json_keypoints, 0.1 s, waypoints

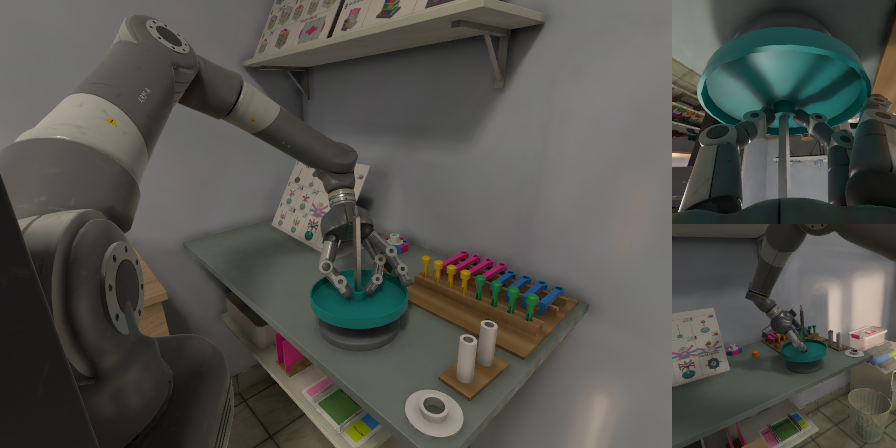R 446 -295 89, -56 -7 -83, 6 -100 4, 23, tips 0 -24 175, 30 110 169, 0 23 178, -30 94 176. Base. Camera -177 -198 444, 94 -9 -33, -11 -99 -4
{"arm": {"points": [513.4, -286.9, 188.5, 445.1, -273.5, 88.5, 447.6, -316.2, 90.2], "thumb": [0.0, -23.5, 175.4], "index": [30.3, 109.9, 169.0], "middle": [0.0, 22.5, 177.7], "ring": [-30.3, 94.1, 175.9]}, "base": [0.0, 0.0, 0.000]}

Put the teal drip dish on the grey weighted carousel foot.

{"arm": {"points": [516.0, -286.9, 170.2, 445.6, -280.8, 72.2, 447.3, -308.8, 73.2], "thumb": [0.0, 3.4, 163.4], "index": [30.3, 108.0, 170.2], "middle": [0.0, -16.2, 157.7]}, "base": [0.3, 0.0, -0.001]}
